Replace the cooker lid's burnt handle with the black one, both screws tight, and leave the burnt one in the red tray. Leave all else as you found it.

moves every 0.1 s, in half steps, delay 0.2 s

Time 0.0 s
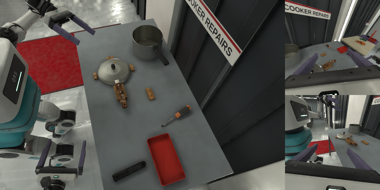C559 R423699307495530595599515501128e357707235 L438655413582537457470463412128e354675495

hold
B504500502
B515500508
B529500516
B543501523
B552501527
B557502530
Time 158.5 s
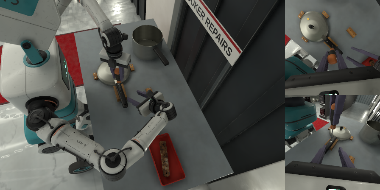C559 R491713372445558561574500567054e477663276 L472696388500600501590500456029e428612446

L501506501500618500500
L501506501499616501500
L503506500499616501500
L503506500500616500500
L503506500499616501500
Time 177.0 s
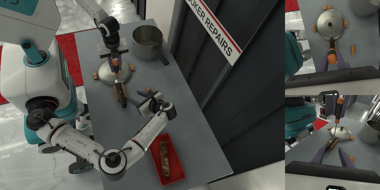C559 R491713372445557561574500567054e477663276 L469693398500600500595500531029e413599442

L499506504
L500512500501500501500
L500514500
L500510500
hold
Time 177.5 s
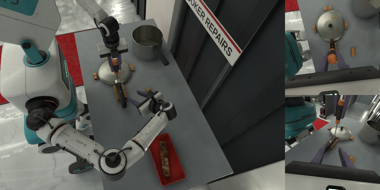C559 R491713372445557561574500567054e477663276 L468695400500600500595500532029e413600443

hold
L500506500500548500500
L500506500500596500500
L500506503500612500500
L500506503500614500500
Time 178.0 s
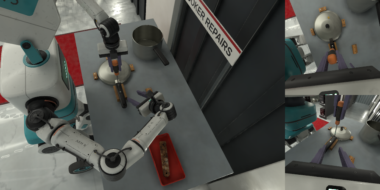C559 R491713372445558561574499567054e477663276 L468695400500600500600500508029e414601444

L501504501500616500500e524532535
L501504501500616500500
L501504501500614500500
R500500500 L501504501500614500500
L503504500500614500500
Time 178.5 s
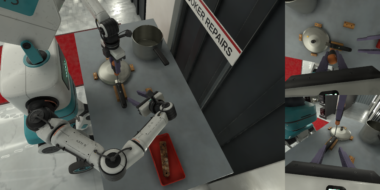C559 R491713372445558561574500567054e477663276 L468696400500600500554500416029e421609455

L503504500500614500500e521534521
L503504500500614500500
L501504501499614501500
L503504500497616500500e516534518
L503504500497616500500
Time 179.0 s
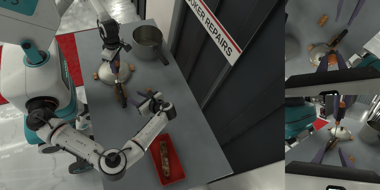C559 R491713372445558561574499567054e477663276 L468696400500600501452501412029e427619461

L501504499499614499500
L501506499499614499500
L501506499497614500500e514530511
L501506499499614501500
L501506499499616501500
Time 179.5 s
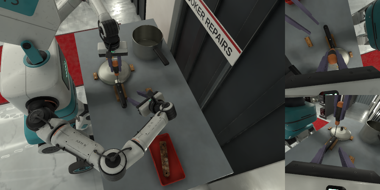C559 R491713372445558561574500567054e477663276 L468696400500600501400500501029e432628465

L500506500497616500500
L500506500497614500500e508528509
L499504499499606501500
L500492497500566500500
L499482499500516500500
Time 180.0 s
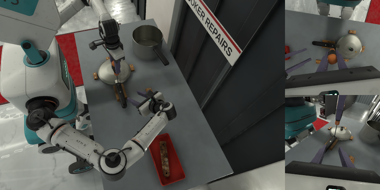C559 R491714372445558561574500567054e477663276 L468696400500600501453500588029e435635467

L500484500499456501500
L500494500500406500500
L501498499500386500500e486468497
L500498500499384499500
L501498501499382499500
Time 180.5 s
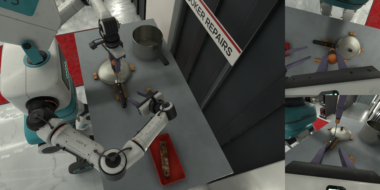C559 R491713372445557561574500568054e477663276 L468693400499600501430499572029e435634466

L500500500500382500500e484468493
L501500499500382500500
L500500500501382499500
L499500501501382499500e482466487
L500498500500384500500
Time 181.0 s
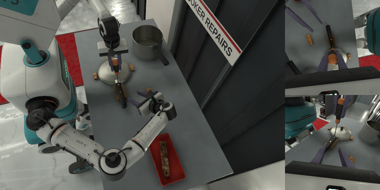C559 R491713372445557561574500567054e477663276 L468693400500600500405500468029e431625464

L500498500499384499500e479466484
L501500501500382500500
L499500501500382500500
L500498500501382499500e475462474
L500498500501382499500
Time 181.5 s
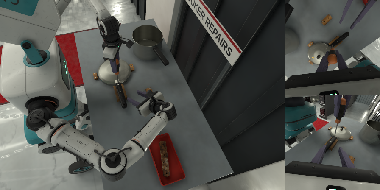C559 R491713372445557561574500568054e477663276 L468693400499600500487500401029e426616461

L500500500500382500500
L499500501500382500500e475464466
L499500501500384500500
L499502499501384499500
L500504500500386500500
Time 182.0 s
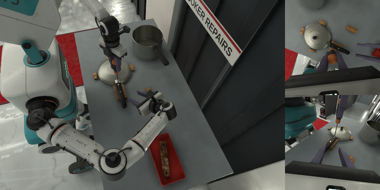C559 R491713372445557561574500568054e477663276 L468693400500600500584500445029e419606453

L500502500500402500500e487486476
L500500500500426500500
L500500500500460500500
hold
L500500500500498500500
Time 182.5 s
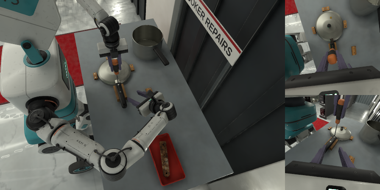C559 R491714372445557561574500568054e477663276 L468694400500600500595500530029e414601445

hold
hold
L499510499
L499518499500508500500
L500512500500548500500
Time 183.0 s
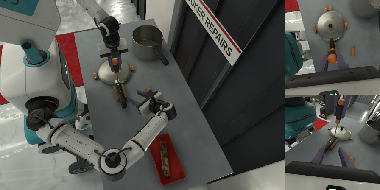C559 R491713372445557561574500568054e477663276 L468694400500600500595500532029e413600444

L500504500500592500500
L501504501499610501500
L501504501499614501500
L501504501499614501500
L501506501500614500500
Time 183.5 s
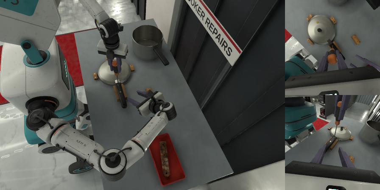C559 R491713372445558561574500567054e477663276 L468696400500600501594500466029e418605450

L501506501500616500500
L501506501499616501500
L501506501499614501500e520534525
L501506501497614500500
L500506500499616499500
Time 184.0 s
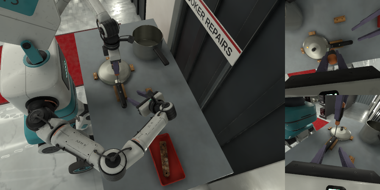C559 R491713372445558561574500567054e477663276 L468696400499600501514501401029e425615459

L501506499499616501500
L503506500499614501500e517534514
L501506499499614501500
L501506499497614500500
L501506499497616500500
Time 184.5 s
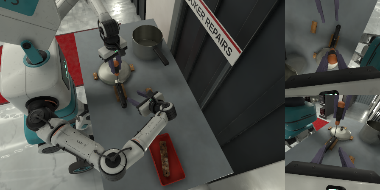C559 R491714372445558561574500567054e477663276 L468696400500600501420500441029e430623463

L501506499497616500500e513530513
L501506499497614500500
L500506500499614501500
L500506500499614501500
L500506500499616501500e510528507
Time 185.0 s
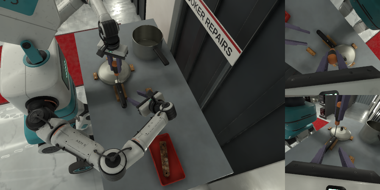C559 R491713372445558561574499567054e477663276 L468696400500600501410500543029e434631466

L500504500499608501500
L499494499499566501500
L499482499499516501500
L500482500499456501500
L500492500500406500500
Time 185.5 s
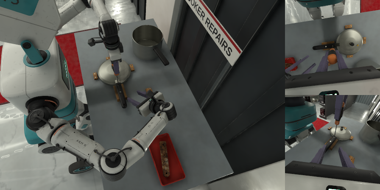C559 R491714372445557561574500567054e477663276 L468695400500600500470499595029e437638467

L503500500500386500500e486470497
L501500499500384500500
L500498500501382499500
L501500501501382499500e483468494
L500500500499382499500
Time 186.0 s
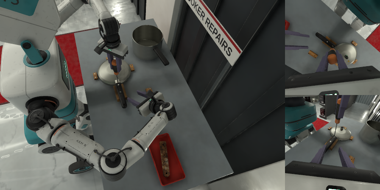C559 R491713372445557561574500568054e477663276 L468694399499600500406499535029e434632466

L500498500499382499500
L500500503500382500500e482466490
L500500500500382500500
L500498500500382500500
L500500500500384500500
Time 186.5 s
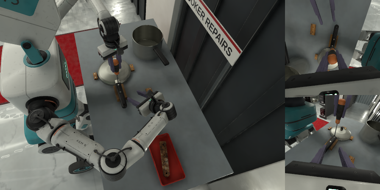C559 R491713372445557561574500568054e477663276 L468694400500600500428500431029e429623464

L500500500501384499500e479462479
L500500500501382499500
L500498500500382500500
L499500501500382500500e475464472
L499504501500382500500
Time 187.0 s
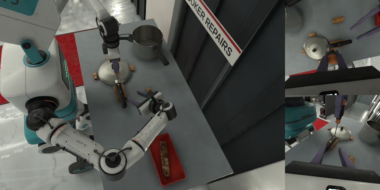C559 R491713372445557561574500567054e477663276 L468694400500600500531500405029e424613459

L499506499500382500500
L499504499500382500500
L500502500501386499500
L500508500501404499500e477474458
L500514500500428500500e486482463
